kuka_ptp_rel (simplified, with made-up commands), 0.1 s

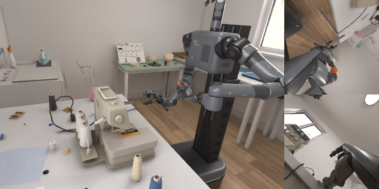R joints -22 15 -36 88 25 62 -36, 442 -138 779, 99 1 -14, 13 16 98, 47, tips 17 4 121, 28 92 126, 6 44 75, -13 41 67. L joints -28 58 6 127 142 -63 95, 362 165 986, 15 -82 56, -1 56 83, 6, tips 17 -31 123, 25 -62 124, 6 -45 64, -14 -43 56. Torso joints 646. Base. Camera 937 974 1312, -36 -85 -38, -93 37 6

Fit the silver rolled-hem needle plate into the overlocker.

R: PTP_REL {A1 -2.65, A2 0.89, A3 1.58, A4 7.17, A5 -0.25, A6 -12.27, A7 -1.55}
R: GRIP(38.5)
R: SET_thumb({thumb_x 0.2, thumb_y -2.8, thumb_z 4.0})
R: SET_index({index_x 0.2, index_y -4.7, index_z -6.3})
L: PTP_REL {A1 -0.11, A2 0.01, A3 0.06, A4 0.12, A5 -0.01, A6 0.04, A7 -0.02}
L: GRIP(0.0)
